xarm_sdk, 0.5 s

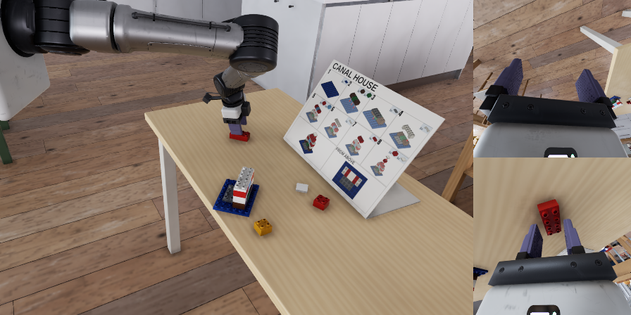R 384 -574 49, 20 -20 -96, 94 -23 24, 39. L 521 177 300, 7 -6 -100, 7 -100 7, 94. Base. Camera -675 -606 640, 83 3 -56, 6 -100 5
right.set_servo_cartesian([384.2, -573.6, 49.5, 165.7, 8.2, 74.5])
right.set_gripper_position(356)
left.set_servo_cartesian([520.7, 177.2, 299.9, 176.2, -3.9, 4.1])
left.set_gripper_position(850)
base.move(0.0, 0.0, 0.0)

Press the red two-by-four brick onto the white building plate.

right.set_servo_cartesian([390.7, -579.2, 38.9, 178.6, 0.8, 75.1])
left.set_servo_cartesian([520.7, 177.3, 299.7, 176.2, -3.9, 4.1])
